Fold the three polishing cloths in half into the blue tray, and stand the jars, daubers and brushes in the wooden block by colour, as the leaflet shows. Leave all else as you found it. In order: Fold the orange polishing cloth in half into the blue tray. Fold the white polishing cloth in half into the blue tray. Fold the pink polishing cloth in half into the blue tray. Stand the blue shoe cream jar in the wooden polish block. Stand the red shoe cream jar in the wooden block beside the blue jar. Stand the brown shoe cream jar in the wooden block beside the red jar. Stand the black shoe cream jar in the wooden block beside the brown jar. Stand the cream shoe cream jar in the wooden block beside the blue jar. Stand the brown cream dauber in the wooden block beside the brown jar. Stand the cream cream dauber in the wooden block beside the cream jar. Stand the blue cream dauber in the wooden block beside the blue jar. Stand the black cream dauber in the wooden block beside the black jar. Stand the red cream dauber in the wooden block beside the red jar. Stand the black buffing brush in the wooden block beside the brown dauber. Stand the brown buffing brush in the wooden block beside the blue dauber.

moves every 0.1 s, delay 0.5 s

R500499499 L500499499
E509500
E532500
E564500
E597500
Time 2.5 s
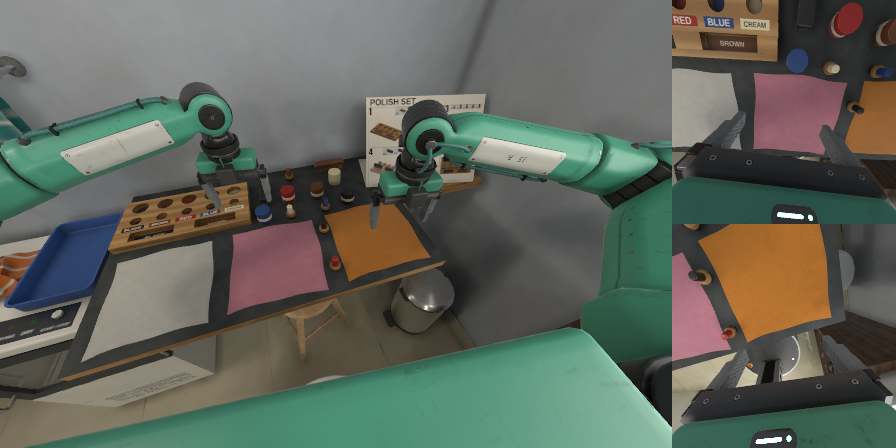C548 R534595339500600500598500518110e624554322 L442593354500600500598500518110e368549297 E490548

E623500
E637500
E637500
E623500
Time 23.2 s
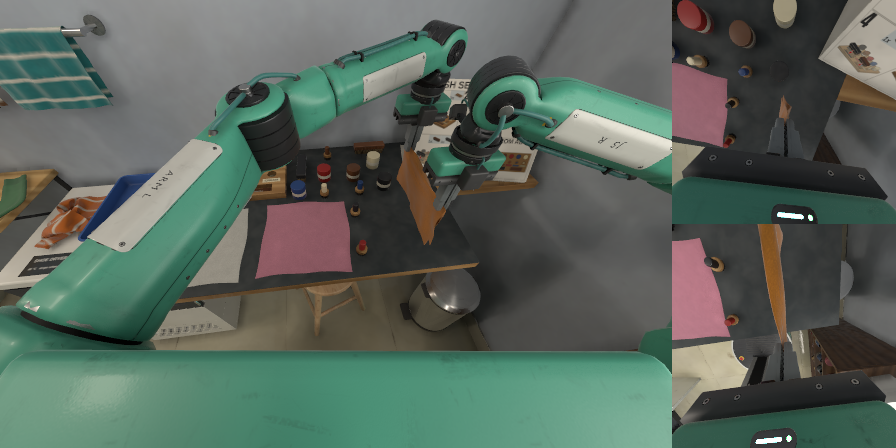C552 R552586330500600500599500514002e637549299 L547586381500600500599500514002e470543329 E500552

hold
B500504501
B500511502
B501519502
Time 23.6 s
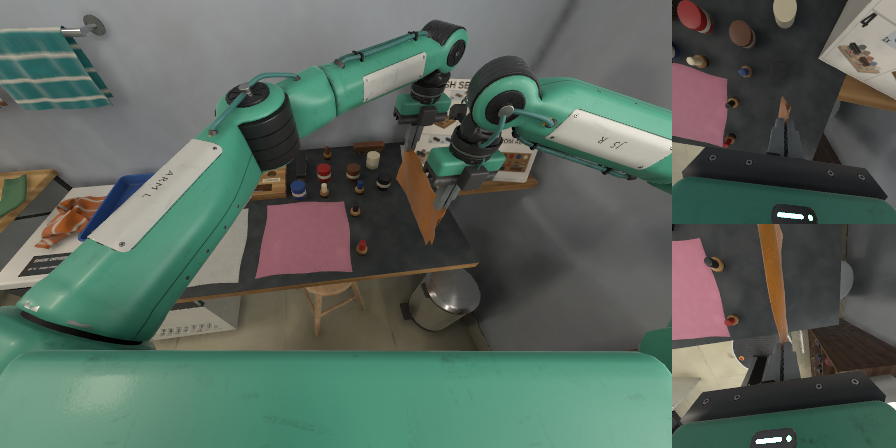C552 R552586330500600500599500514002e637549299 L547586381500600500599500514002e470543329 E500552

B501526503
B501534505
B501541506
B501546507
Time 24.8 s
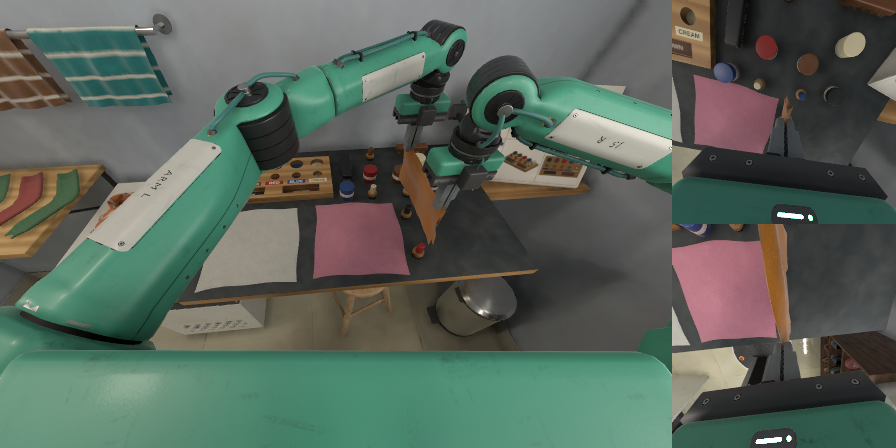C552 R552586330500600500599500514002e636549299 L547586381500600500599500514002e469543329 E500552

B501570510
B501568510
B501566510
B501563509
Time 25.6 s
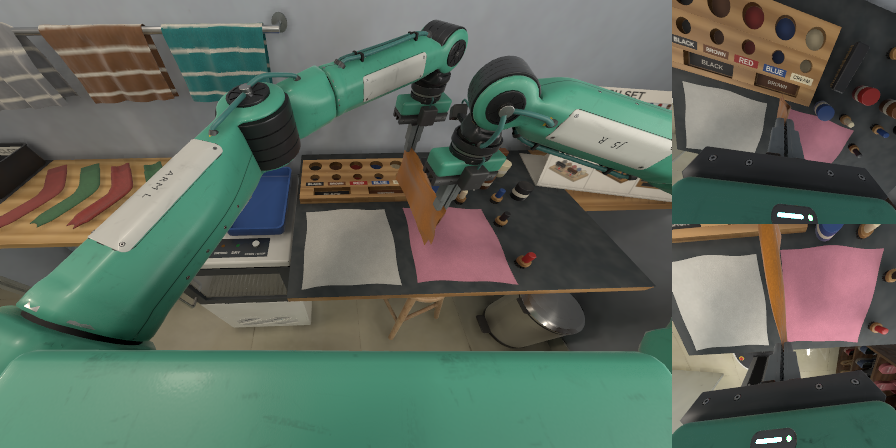C552 R552586330500600500599500514002e641549298 L547586381500600500599500514002e474543329 E500552

B501536505
B501529505
B501522504
B500514502
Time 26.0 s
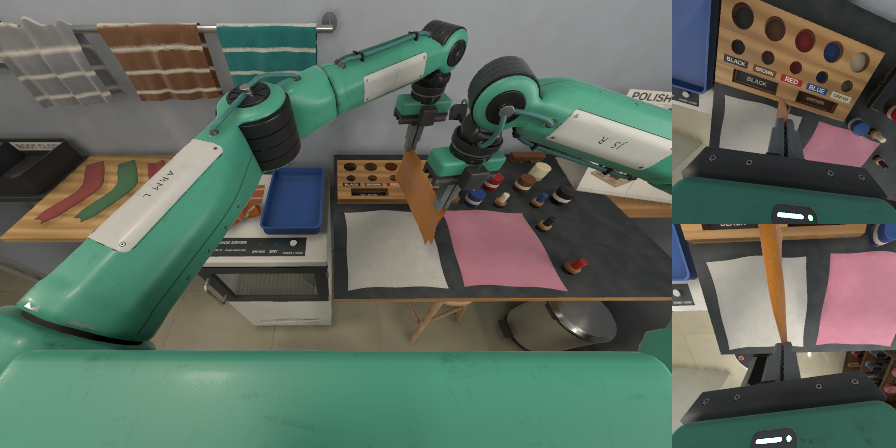C552 R552586330500600500599500515002e641549298 L548586381500600500599500514002e473543329 E500552

B500506500
hold
hold
hold
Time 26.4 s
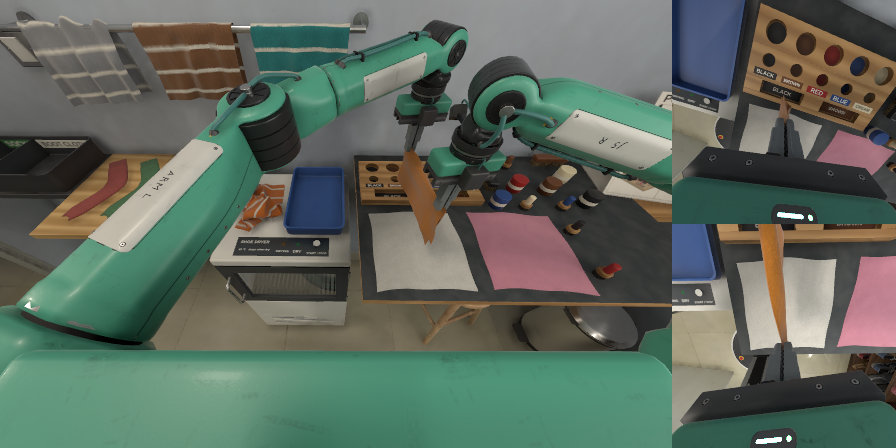C552 R552586330500600500599500515002e639549298 L548586381500600500599500514002e472543329 E500552

hold
hold
hold
hold
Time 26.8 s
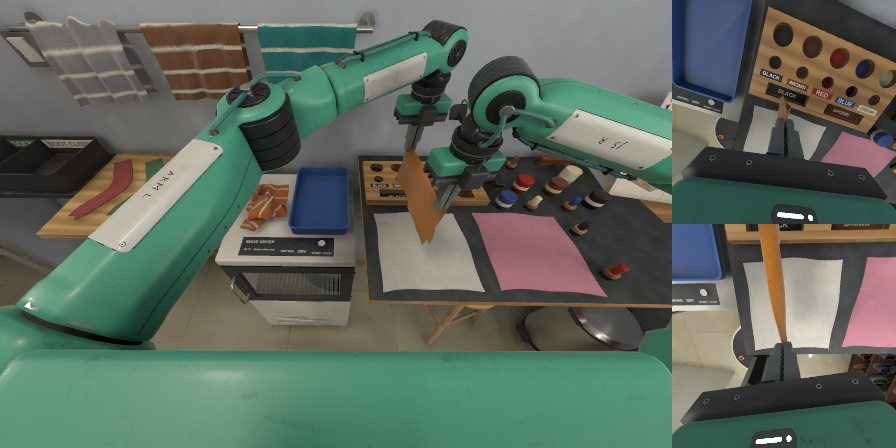C552 R552586330500600500599500515002e637549299 L548586381500600500599500514002e470543329 E500552

hold
hold
hold
hold
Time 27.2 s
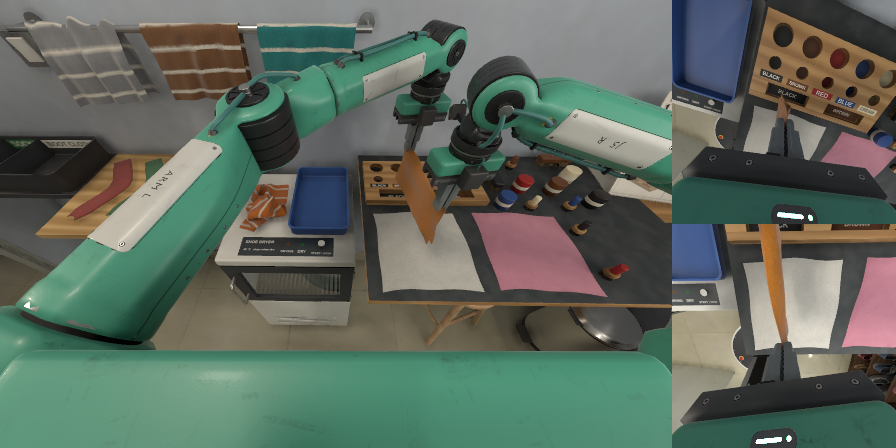C552 R552586330500600500599500515002e637549299 L547586381500600500599500514002e470543329 E500552

hold
hold
hold
hold
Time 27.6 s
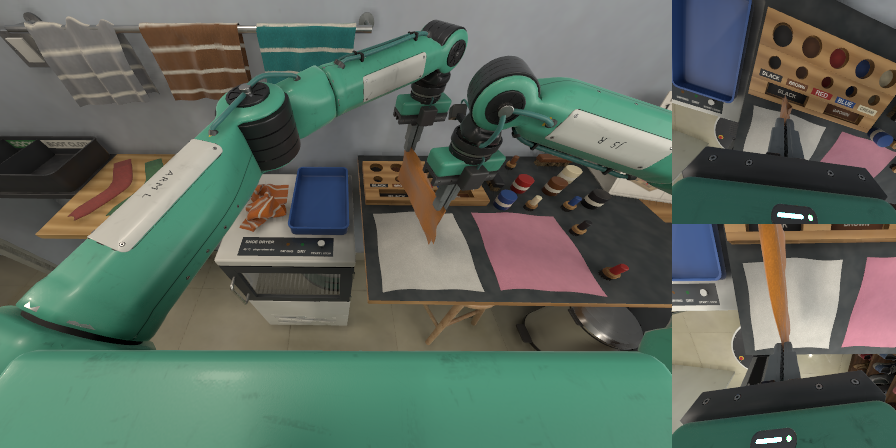C552 R552586330500600500599500515002e637549299 L547586381500600500599500514002e470543329 E500552

hold
hold
hold
hold
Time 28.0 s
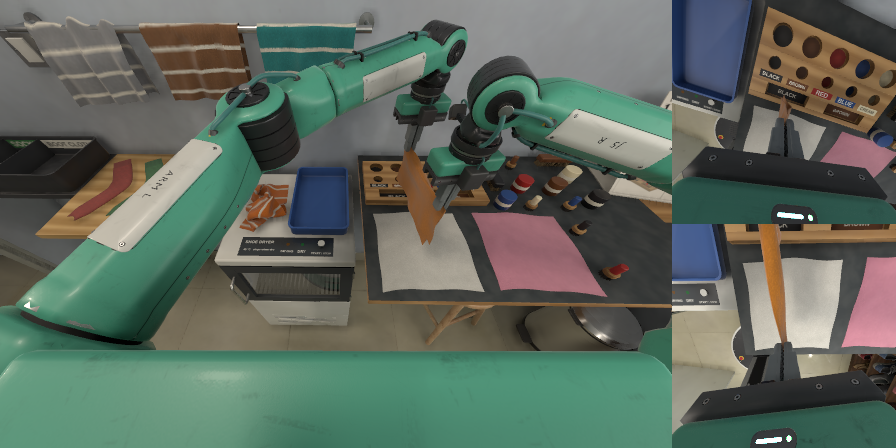C552 R552586330500600500599500515002e637549299 L547586381500600500599500514002e470543329 E500552

hold
hold
hold
hold
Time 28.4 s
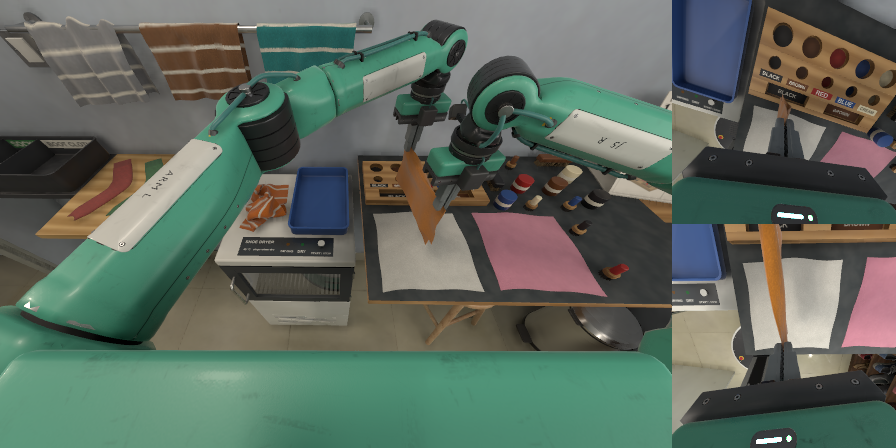C552 R552586330500600500599500515002e637549299 L547586381500600500599500514002e470543329 E500552

hold
hold
hold
hold
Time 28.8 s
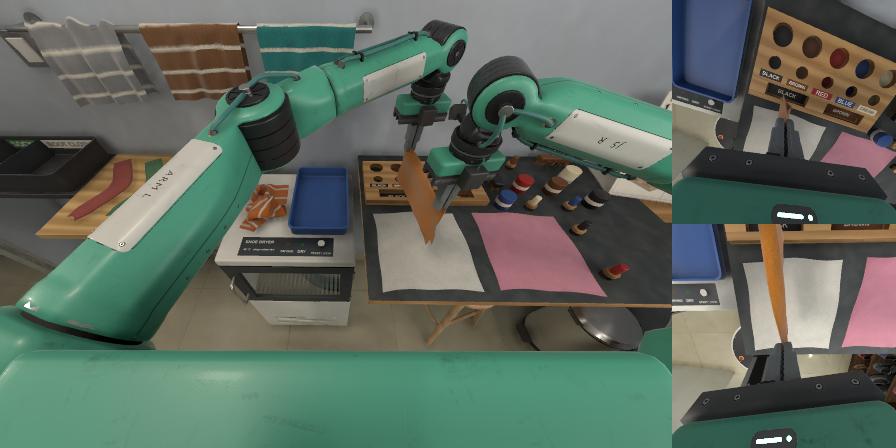C552 R552586330500600500599500515002e637549299 L547586381500600500599500514002e470543329 E500552

hold
hold
hold
hold
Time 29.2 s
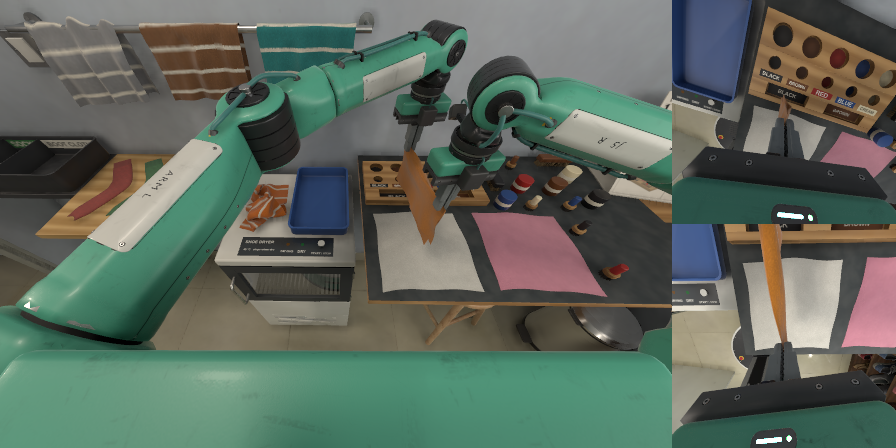C552 R552586330500600500599500515002e637549299 L547586381500600500599500514002e470543329 E500552

hold
hold
hold
R492500502502501500500 L493499502502501500500
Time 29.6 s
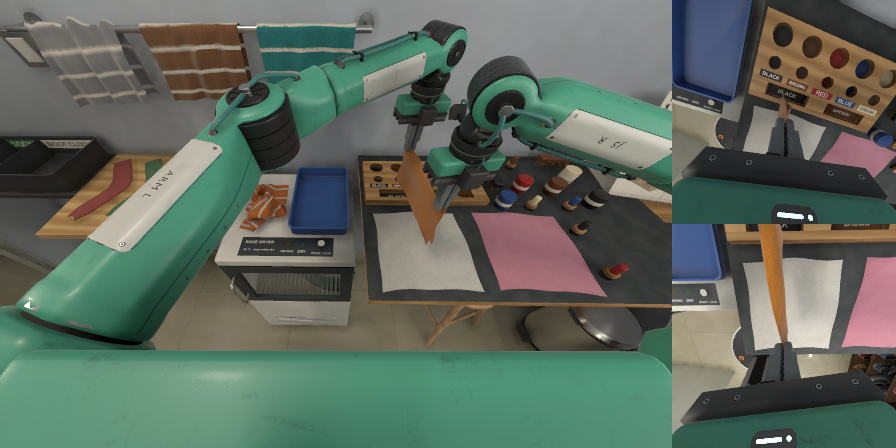C552 R552586330500600500599500515002e637549299 L547586381500600500599500514002e470543329 E500552

R484500506503502500500 L487500506504502500500
R478501509504503500500 L481501508504503500500
R476501510506503500500 L479501509505503500500
R474501510506504501500 L479501510506504500500
R472501511507504501500 L478501511506504501500
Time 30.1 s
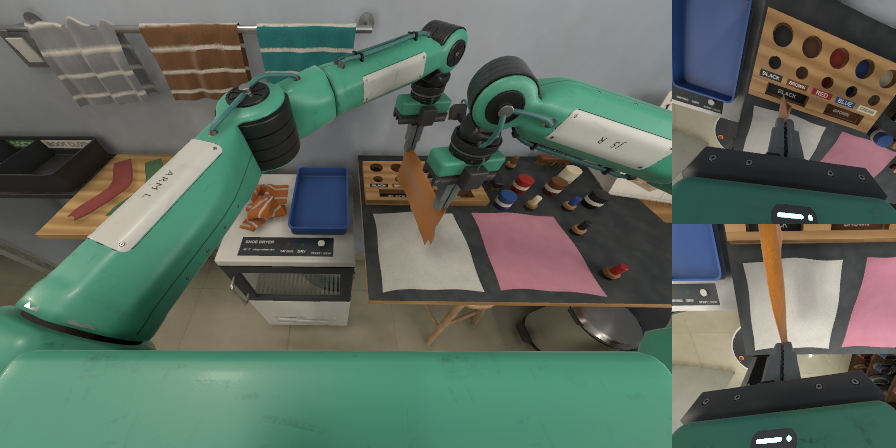C552 R552586330500600500599500515002e637549299 L547586381500600500599500514002e470543329 E500552

R471501512507504501500 L476501512506504501500
R471501513507504500500 L476501513507504500500
R471502513507504500500 L476502514507504500500e476499503
R470502514507504501500 L476502514507503500500
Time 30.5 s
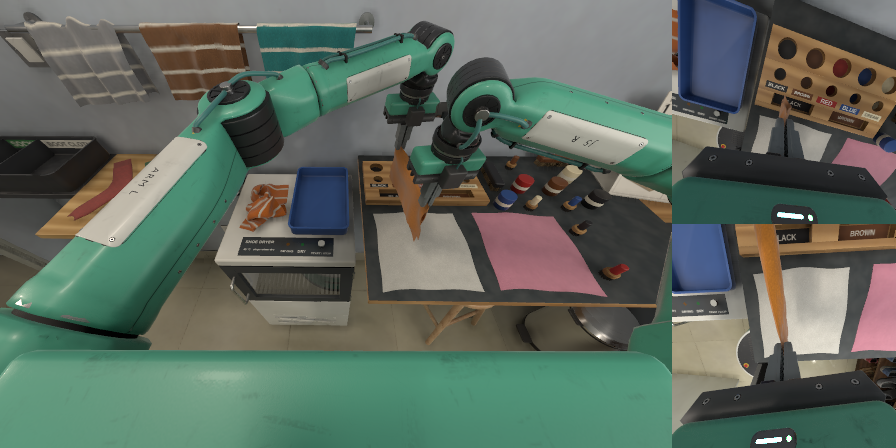C552 R545587334500600505599499511002e631549306 L542587384500600506599500511002e461543332 E500552

R473502513507503501500e477497515 L477502514506503500500
R475503513506502501500 L478503514506503501500
R478503513506501500500 L480503514506502501500
R480503513505501500500 L482503513506501500500
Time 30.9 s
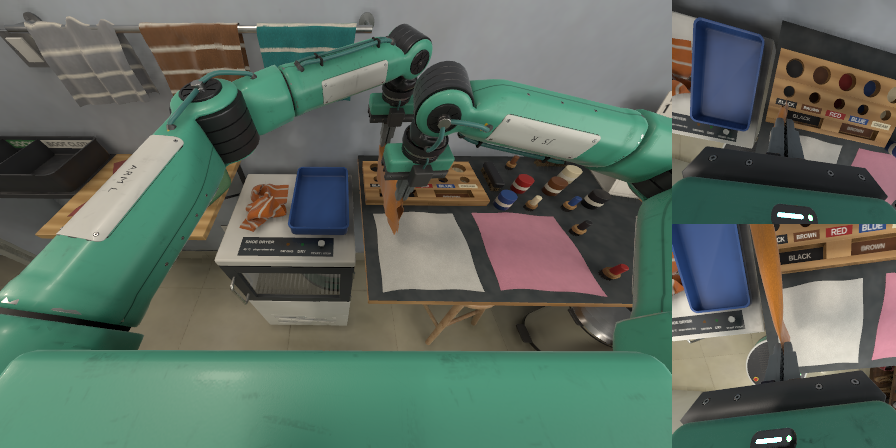C552 R532588340500599516600499504002e622549314 L531588391500599516600499504002e451543334 E500552

R482504514505500500500 L483504514505500500500
R483506515505500500500 L482505516505500500500
R483507516505500500500 L483507517505500500500
R483508517505500500500 L482509517505500500500
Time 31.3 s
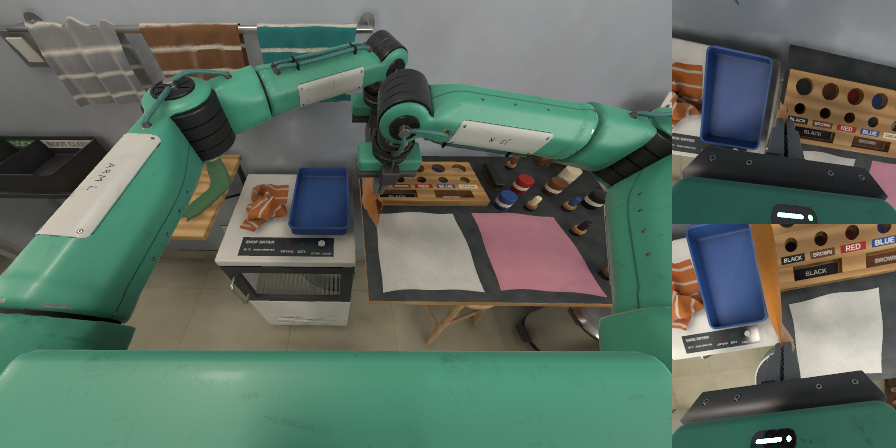C552 R521589346500597526600500499002e612548321 L522589397500597526600500499002e441543335 E500552

R484510516505500500500 L484510517505500500500
R486510515504500500500 L485510517505500500500
R489510515503500501500 L487510516504500500500e497505500
R491510513503499501500 L490510514504500500500
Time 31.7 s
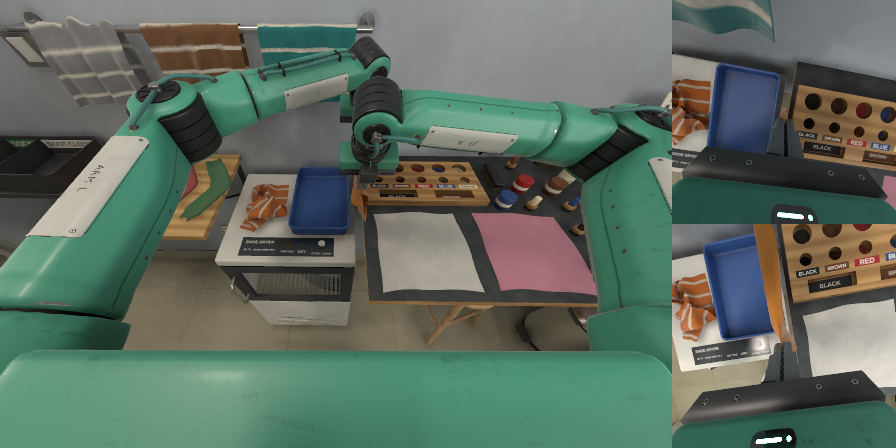C552 R513592353501594533600500498002e604548325 L514591404501594533600500498002e435545336 E500552

R494510510502499500500 L493510511
R496511507501500500500 L496511509
R498511505501500500500 L498512507
R500512504 L500512505
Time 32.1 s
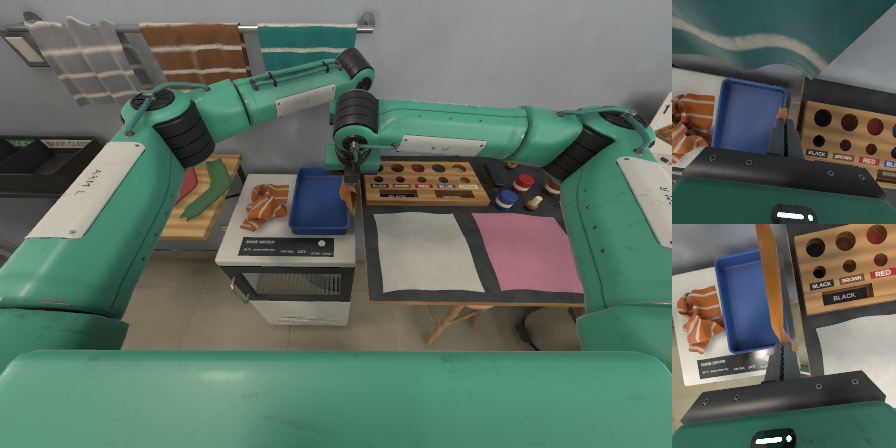C552 R507596360501592539600500498002e597550328 L509595411500592538600500498002e431548336 E500552

R501513503 L500512504
R501514503 L500514504
R501514502 L500514504
R501513502 L500514504
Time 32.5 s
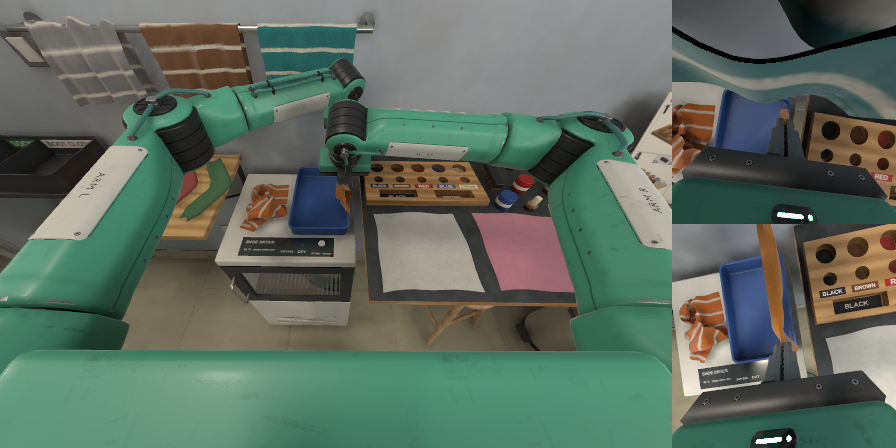C552 R503601367501591542600500499002e594553330 L504601417500591541600500499002e431550336 E500552

R500512501 L500513503
R500511500 L500511502
R501509500 L500508501
R501506500 L500506501
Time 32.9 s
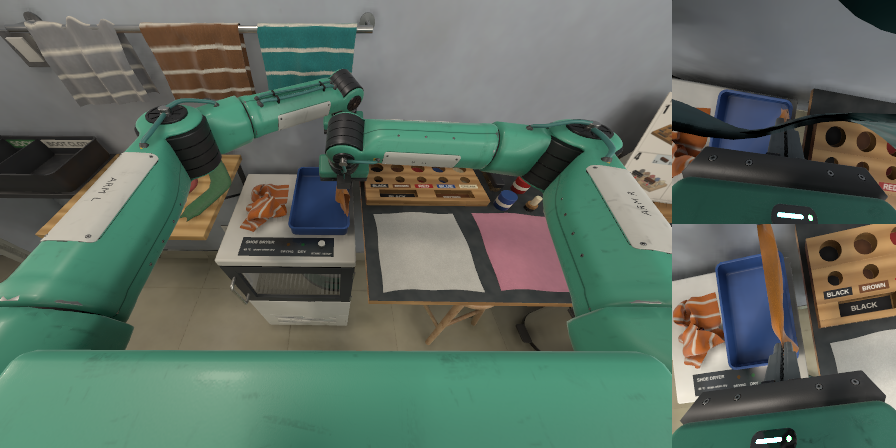C552 R503606369500591543600500499002e594556330 L504606419500591542600500499002e433554336 E500552

R501503499 L500503500
hold
hold
R500499497 L500499499
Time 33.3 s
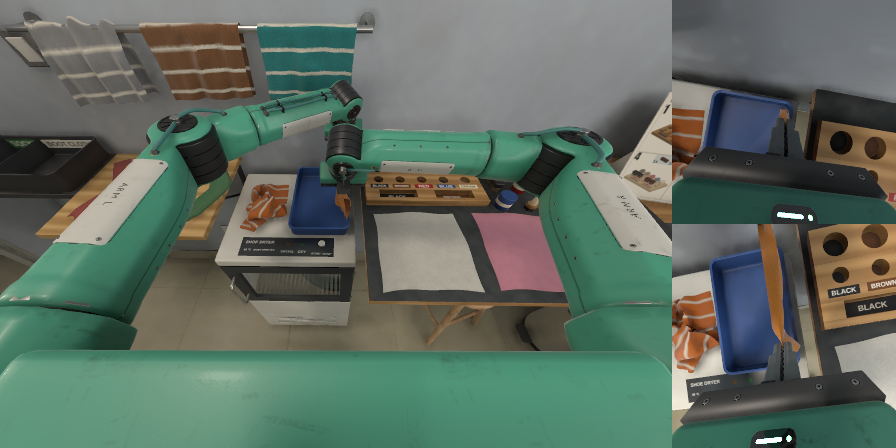C552 R503613371500591543600500499002e593559330 L504613421500591541600500499002e434557336 E500552

hold
hold
hold
hold
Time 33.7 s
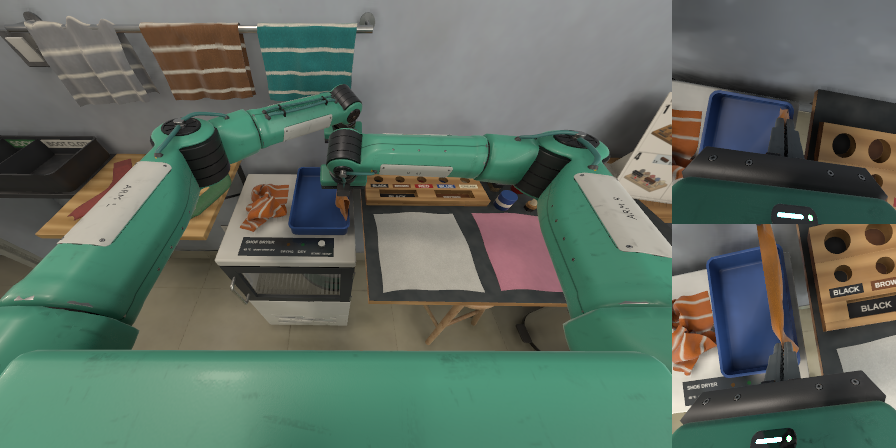C552 R503615371500590543600500499002e593560330 L504615422500591542600500499002e435558336 E500552

hold
R500502497 L499502499
R499505497499500500500 L499506499
R499508498 L498508499
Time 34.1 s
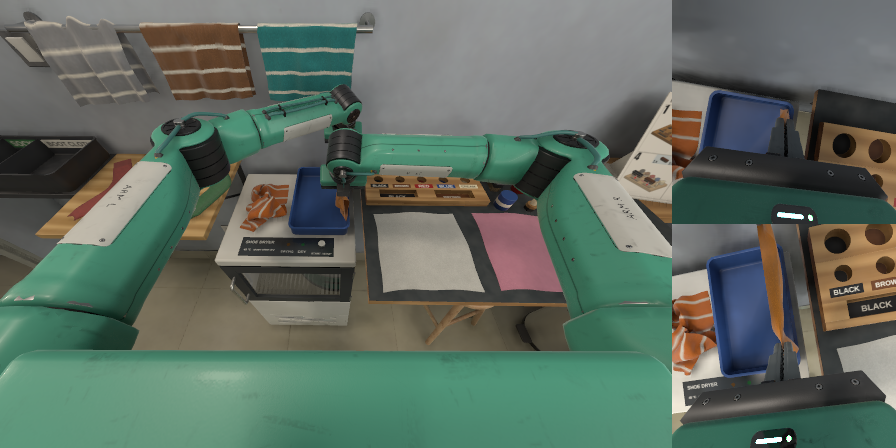C552 R503615371500590543600500499002e593561330 L504615422500591542600500499002e435558336 E500552

R499509498499500500500 L498509499e503504500
R498510497 L498510499500500500500e504503500
R497510497499500500500 L498510499
R497510498 L497510499
R497510498 L496509500500500499500
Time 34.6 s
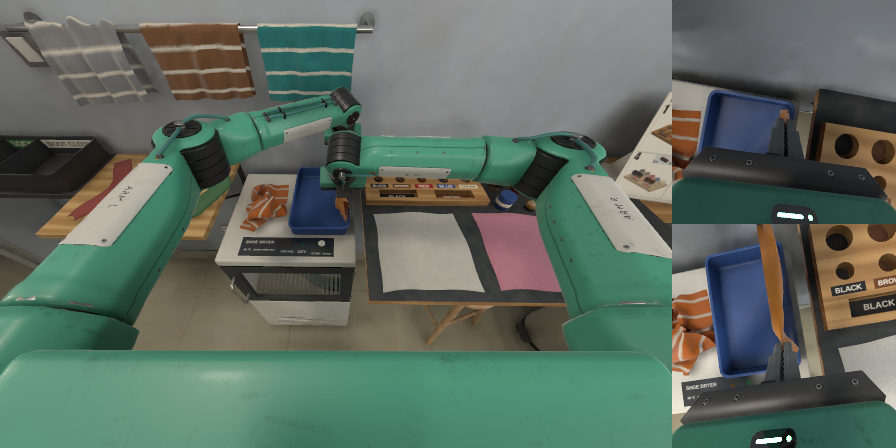C552 R502617371500591542600500499002e593561330 L504617422500591542600500499002e434559336 E500552

R497510497499500500500 L496509499
R496509497499500499500 L495508499
R494508498 L494508499500500499500
R493508498499500498500 L493508499499500498500
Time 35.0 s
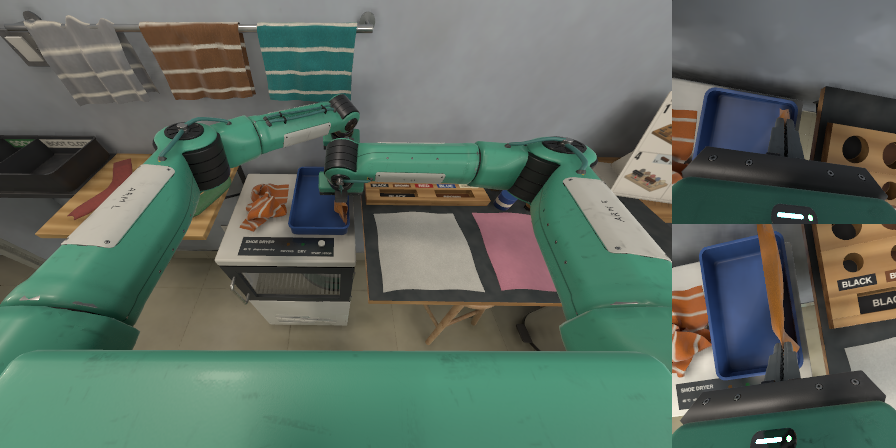C552 R501621371501591541600500499002e592564330 L503621422500591541600500499002e434560336 E500552

R492507498499500498500 L491508499
R492507498499500498500 L490508499500501498500
R491508498499500497500 L491507499500501497500
R490508497499500497500 L489507499500500496500
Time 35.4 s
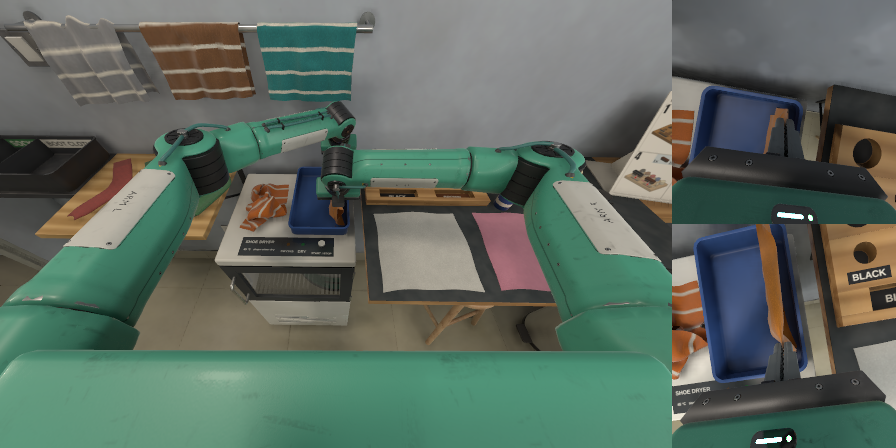C552 R500625371501591541600500498002e590566331 L501625422501591541600499499002e433563336 E500552

R489508497499500497500 L489507499500500496500
R490508498499500496500 L489508499499500496500
R490507498499500496500 L490507499499500497500
R490506498499500497500 L489507500500500497500
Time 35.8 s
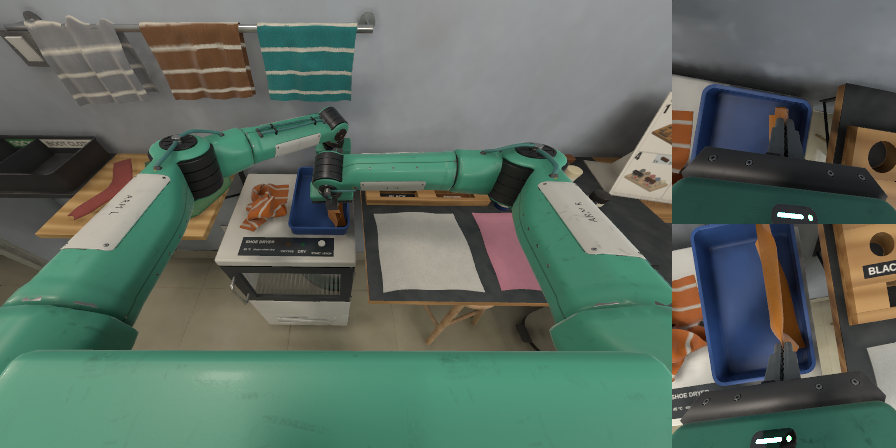C552 R496630371504592539600496498002e585567332 L497630422504592539600496498002e429565335 E500552

R491507498499500497500 L490506499500500497500
R491507498499500497500 L491507499500500497500
R491507498499500497500 L491507499500500497500
R491506498499500497500 L491506499499500497500
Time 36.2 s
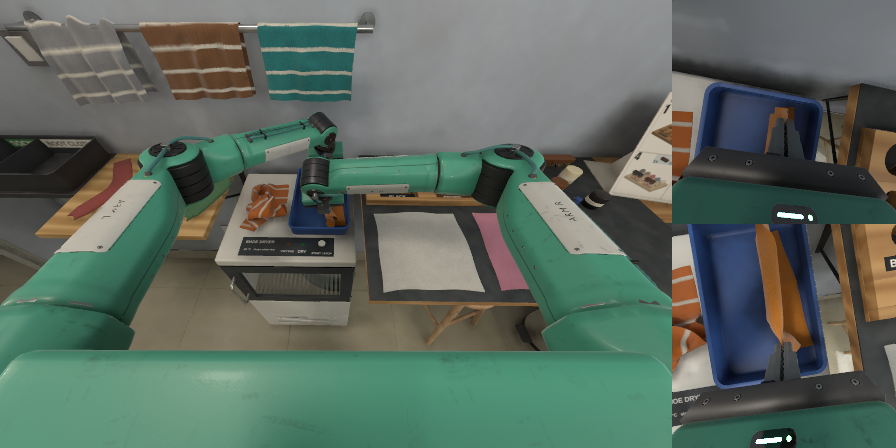C552 R491634371509592538600491498002e577569333 L493634422509592538600491498002e423568334 E500552

R491507498499500497500 L491506499499500497500
R491507498499500497500 L490507499500500497500e494505498
R491507498499500497500 L490507499500500497500e494505498
R491507498499500497500 L490506499499500496500e494508497
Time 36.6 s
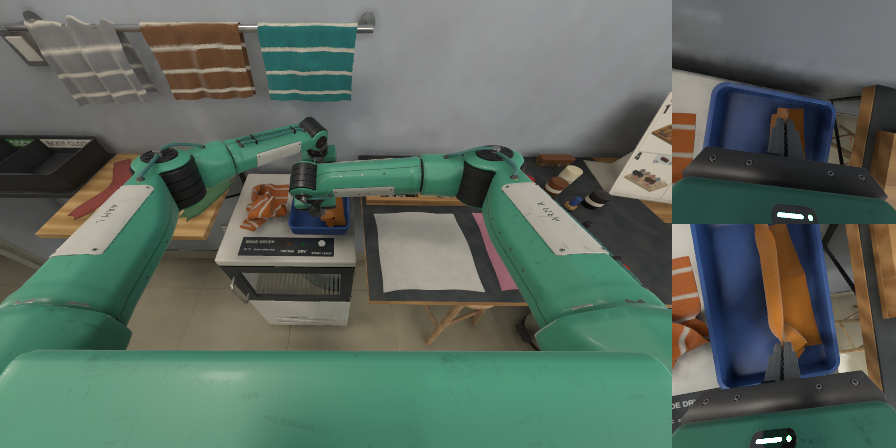C552 R487637371513592537599487499002e570570334 L488637422513592538599487498002e419571333 E500552

R491507498499500497500 L490507499499500496500e494508497
R491507498499500497500 L491506499500500497500
R491506498499500497500 L492506499500500497500
R492505498499500497500 L492506499499500497500
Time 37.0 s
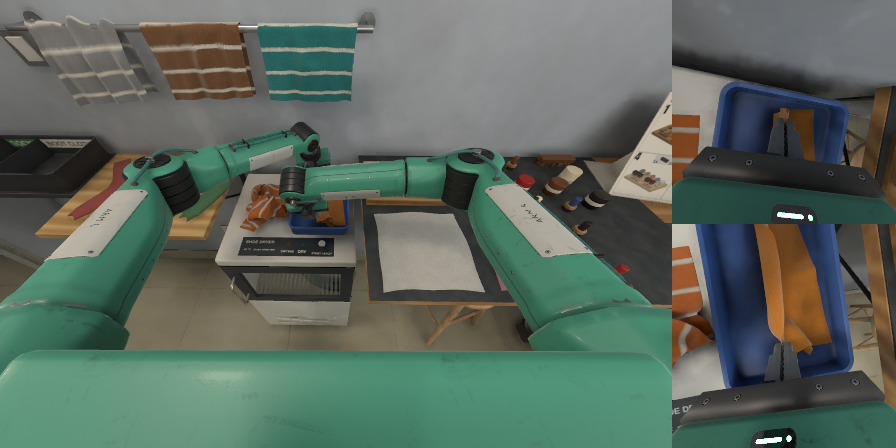C552 R482640371517592536598483499002e563572334 L484641422516592537599483498002e415574332 E500552

R494505498 L492505499
R495505498499500498500 L494504499500500498500
R496504498499500498500 L496503499
R497503498 L496502499500500499500
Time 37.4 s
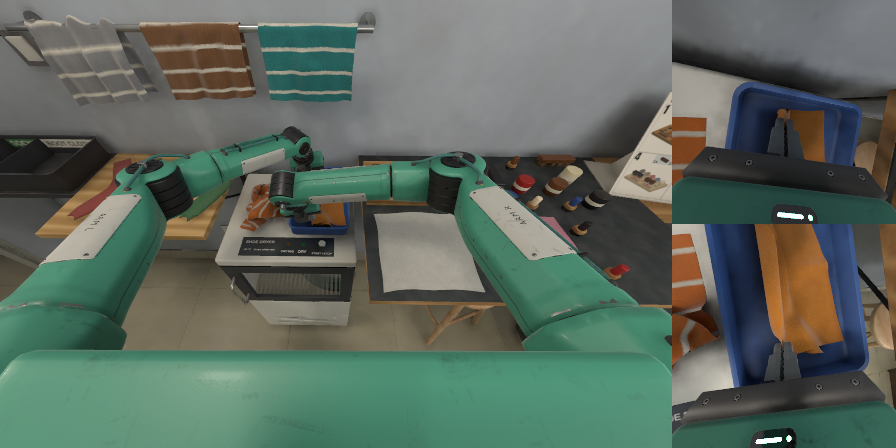C552 R478644371520591535598479499002e556573334 L480643422520591535598479499002e411576331 E500552

hold
R501499499
hold
L501499499
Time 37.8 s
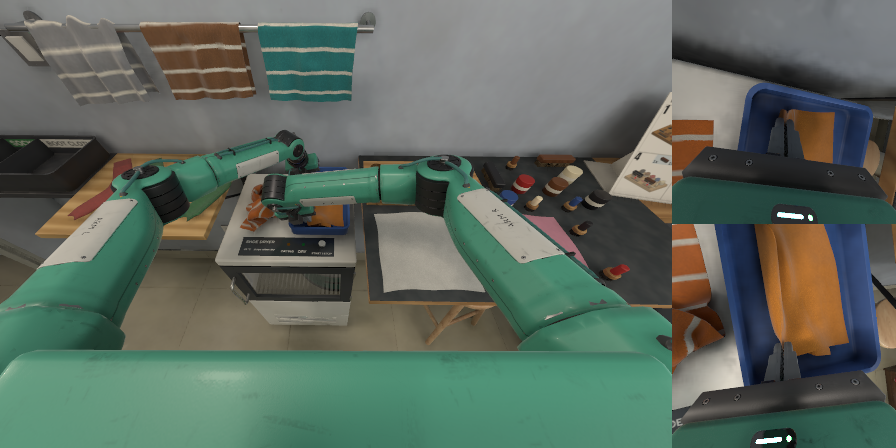C552 R474646371524591534597475499002e550575333 L476647422524591534597475499002e408578329 E500552

R501499499500501499514 L501499499500500500514
hold
R501499499500500500500 L501499499
hold
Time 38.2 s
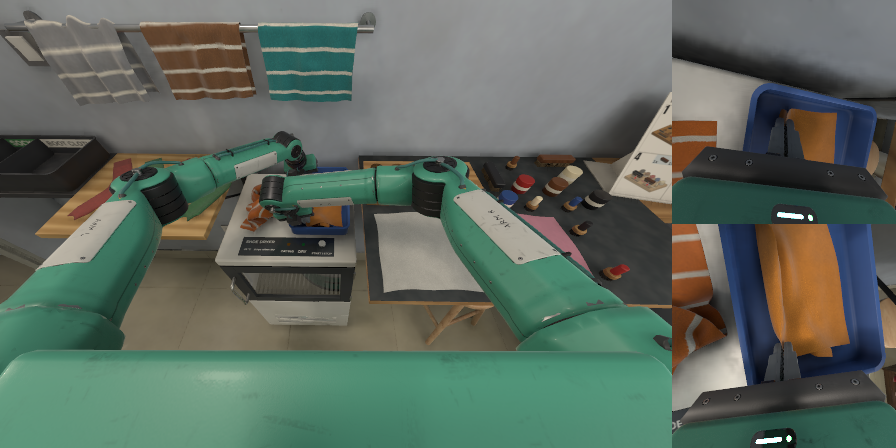C552 R474647371524591534597475499002e549575333 L475647422525591534597474499002e407579329 E500552

hold
hold
hold
hold
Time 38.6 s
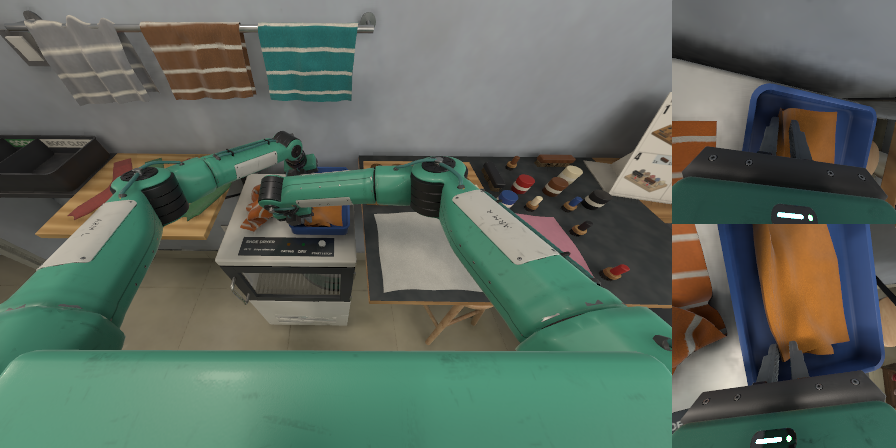C552 R474647371525591534597474498016e548575333 L475647422525591534597474499016e407579329 E500552

R502499499 L502498498
hold
L502498499
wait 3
R499498499 L499498499
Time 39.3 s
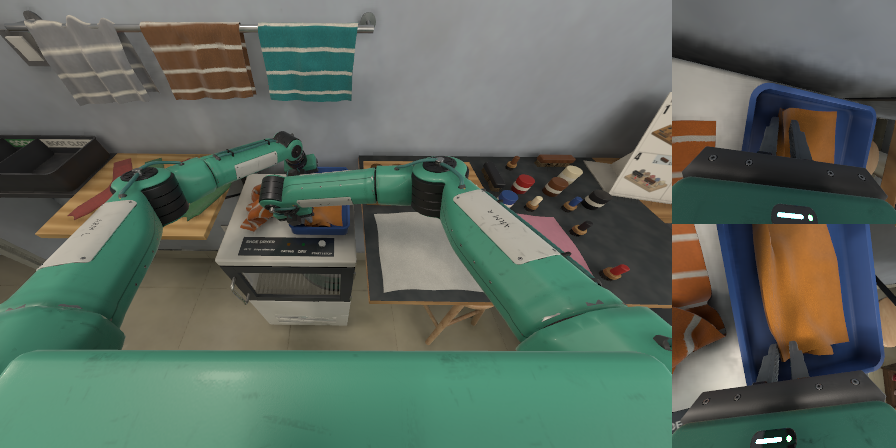C552 R474647371525591534597474498016e548575333 L475647422525591534597474499016e407579329 E500552

R497496499500500501500 L497497498
R496495499500500502500 L495495498500500501500
R496495498 L495494498500500502500
R497494498500500502500 L496493498500500503500
R497492497500500503500 L498492497501500503500
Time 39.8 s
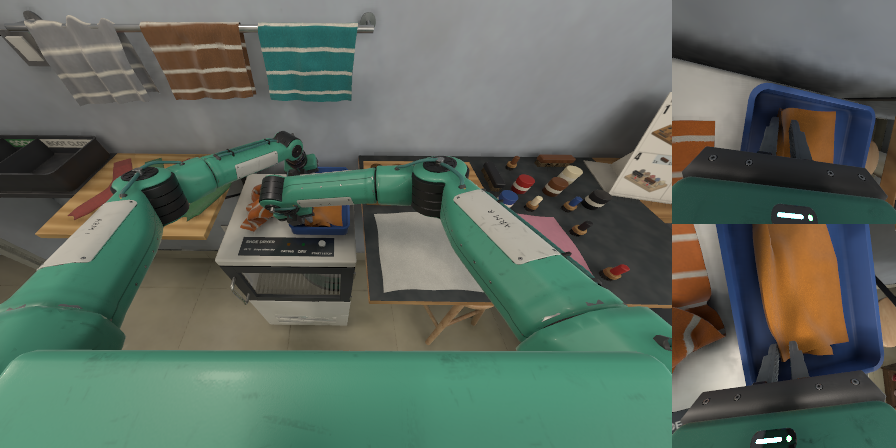C552 R474647371525591534597474498016e549575333 L476647422525591534597474499016e407579329 E500552

R499487496500500504500 L499487496501500503500
R499482494501500504503 L499482495500500504503
R499478493501500504500 L499477493500500505500
R499476492500500505500 L500475491500501505500e499483503
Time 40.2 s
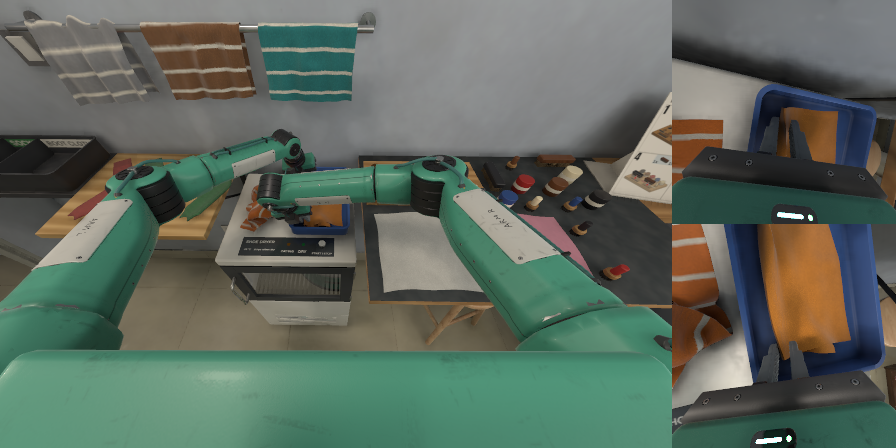C552 R472646371523591534597476498016e548575333 L474646421523591534597476499016e406578329 E500552

R502476491499500505500 L501475491499500505500
R504476489499500505505 L504476490499500505505
R508475488498500505500 L508475487498500505500
R511474485498500505500e521496501 L511473484498500505500
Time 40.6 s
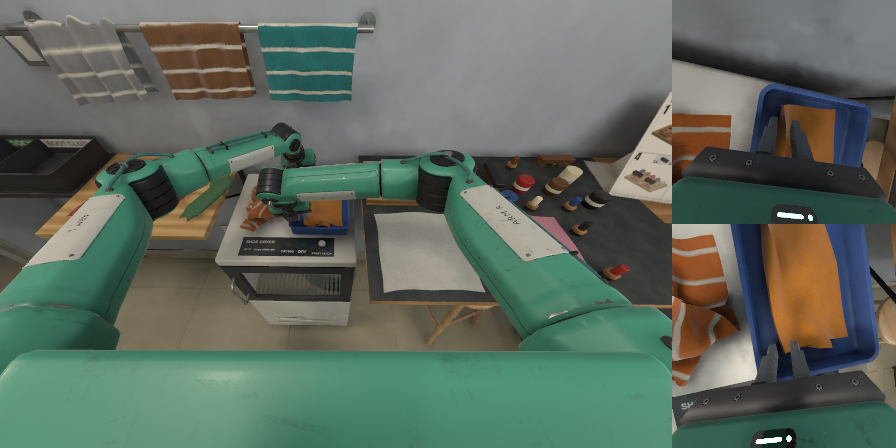C552 R471639369518592534598482498019e551572333 L472640420518592534598481499019e404574329 E500552

R515474483497501504500 L515473483497500505500
R517475482497501504505 L517474483497500504505
R517476484497500504500 L518475484497500504500e514485505
R516478485497500504500 L516478485497500504500e513484504
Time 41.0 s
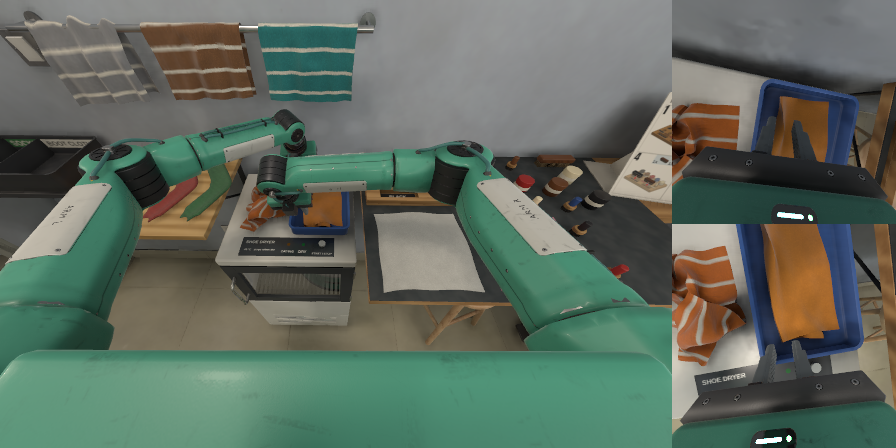C552 R471629365511594533599489499024e556568335 L473629416511594533599489498024e403567330 E500552

R513482487497500503500 L514481487497501503500
R509487490498500502500 L509487490498500502500
R505492495 L505492494499500501500
hold
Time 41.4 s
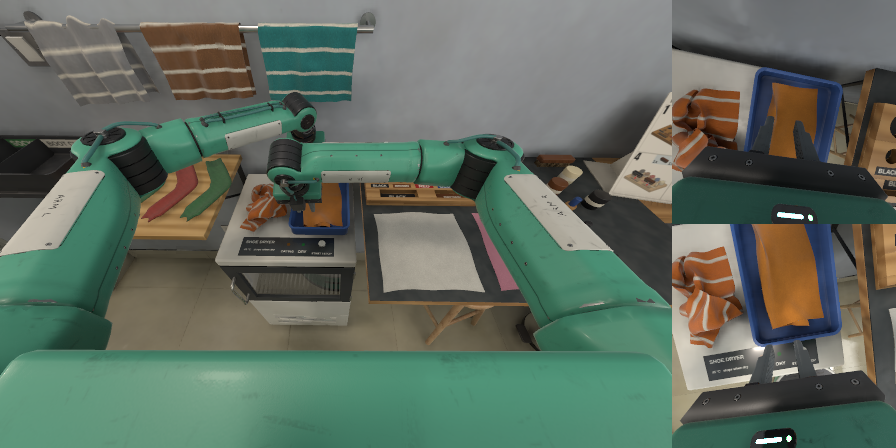C552 R478618358504595530600496498029e566565335 L479618409505595530600495499029e405560331 E500552

R500499499
hold
L500499499
hold
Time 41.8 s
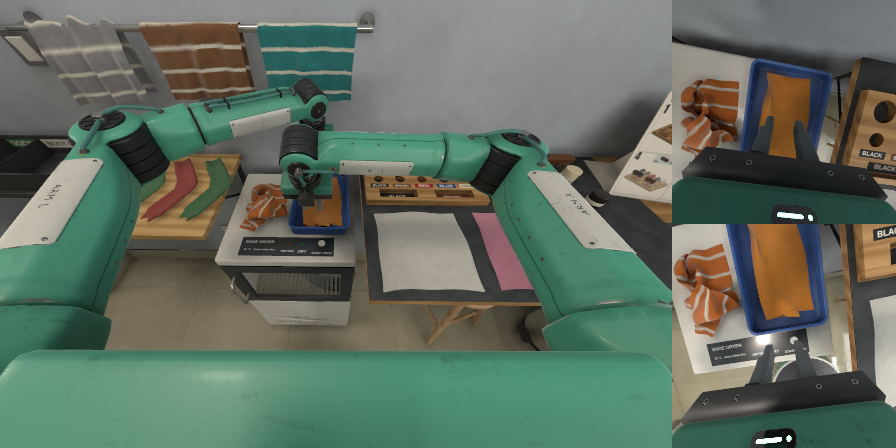C552 R482611353500596526600500499029e574563334 L484611404501596526600500499029e409554333 E500552

R502502501499500500504 L500502501500500500497
R505507506498500501500 L499506504
R509513510497500502504 L497511507500500500494
R512516512497500502500 L496515510
R512518514496500503504 L496517511500500500495
